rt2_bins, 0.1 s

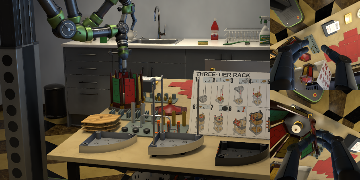R 442 155 189, -7 12 -99, -48 86 14, 0, tips 0 -6 144, 12 8 146, -12 9 146. L 404 399 414, 0 -1 -100, 49 87 0, 33, tips 0 25 145, 12 -24 146, -12 -25 146. Base. Camera 1209 -2120 639, -29 93 -22, 96 29 -2

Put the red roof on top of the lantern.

0 128 128 126 128 128 128 255 128 128 128 128 128 128 128 128 128 128 128 128 128 128 128 189 128 128 128 128 128 128 128 128 128 128 128 128
